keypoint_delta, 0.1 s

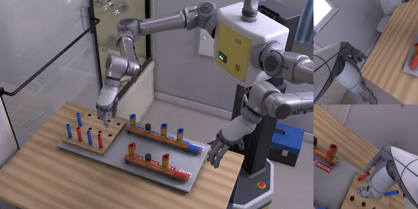R -195 1069 1170, 2 100 -1, -42 0 -91, 29, tips 13 20 134, 16 81 136, 7 47 80, -11 44 71. L 227 927 855, 0 100 0, 86 0 52, 104, tips 9 10 133, 25 -112 135, 6 -113 135, -11 -113 131. Base. Camera 1230, 0 64 76, 100 0 0

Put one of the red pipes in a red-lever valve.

R466512472500500505497500496t500500500i500500500m500500500r500500500 L500500500501500500501500500 B500500500
